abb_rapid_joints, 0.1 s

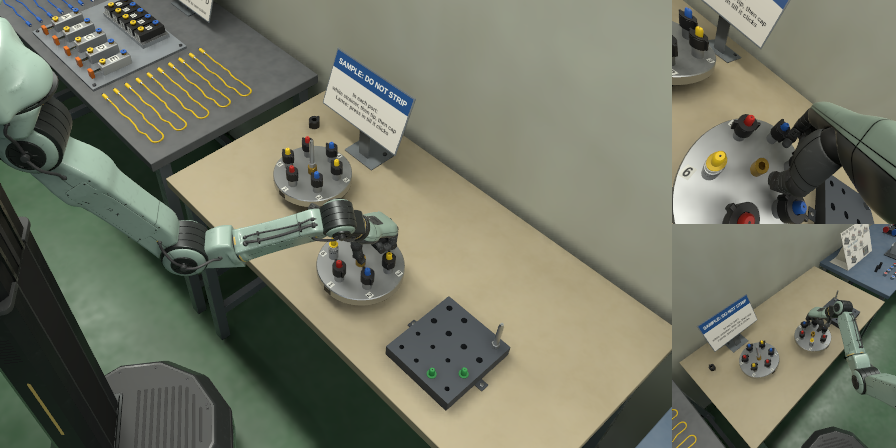R joints 4 27 82 22 -78 -36, 723 49 980, 0 0 -100, 84 55 0, 29, tips 19 23 149, 19 91 150, 8 52 90, -13 48 80. Torso joints 768. Base. Camera 502 -1016 2328, 8 65 -75, 99 -13 0
MoveAbsJ [3.7,26.5,82.1,21.8,-78.3,-35.7], vmax, fine, tool0;
g_MoveTo 29.2;
Set_thumb [18.9,23.3,148.7];
Set_index [18.8,91.1,150.2];
Set_middle [8.3,52.2,89.5];
Set_ring [-13.5,48.5,79.7];
Set_torso [768.0];
Set_base [0.0,0.0,0.0];

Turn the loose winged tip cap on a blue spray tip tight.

MoveAbsJ [2.2,24.3,85.8,20.9,-79.4,-33.9], vmax, fine, tool0;
g_MoveTo 27.0;
Set_thumb [18.6,23.6,148.7];
Set_index [19.7,86.0,149.6];
Set_middle [8.3,52.2,89.7];
Set_ring [-13.4,48.5,79.8];
Set_base [0.1,0.0,0.0];
